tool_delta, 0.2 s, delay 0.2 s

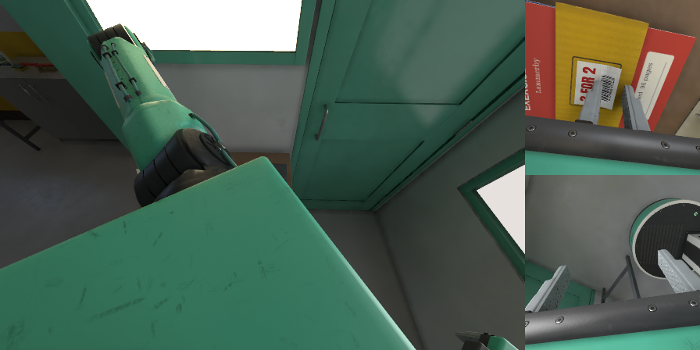R 453 604 -106, 0 100 0, -77 -1 -64, 110. L -340 746 584, 1 100 -9, 8 -9 -99, 25. Base. Head 60 54. Camera 783, 0 81 58, 100 0 0

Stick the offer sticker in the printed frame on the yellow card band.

R500500500 L501505501497500500499 B500500500
